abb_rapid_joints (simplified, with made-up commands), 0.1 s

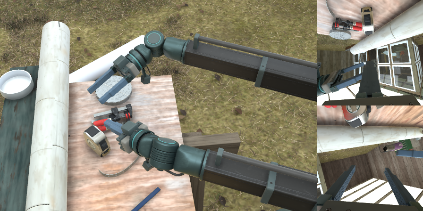R joints 0 171 203 71 -62 -58, 934 35 239, 46 84 -29, -76 54 37, 80. L joints 3 85 123 48 -34 -53, 861 109 218, 85 -38 -38, 40 92 -1, 0. Torso joints 560. Camera 496 651 1070, 23 -59 -77, -93 -36 0
T_ROB_R: MoveAbsJ [-0.3,170.5,203.4,71.0,-62.5,-58.3], v10, fine, tool0;
T_ROB_R: g_MoveTo 80.0;
T_ROB_L: MoveAbsJ [2.7,85.1,123.3,47.9,-34.0,-52.5], v10, fine, tool0;
T_ROB_L: g_MoveTo 0.0;
Set_torso [559.6];

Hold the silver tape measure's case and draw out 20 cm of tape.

T_ROB_R: MoveAbsJ [-0.2,170.3,203.2,72.1,-62.4,-58.8], v200, fine, tool0;
T_ROB_L: MoveAbsJ [2.8,84.3,122.5,49.4,-33.6,-53.8], v200, fine, tool0;
T_ROB_L: g_MoveTo 0.5;
Set_torso [531.8];
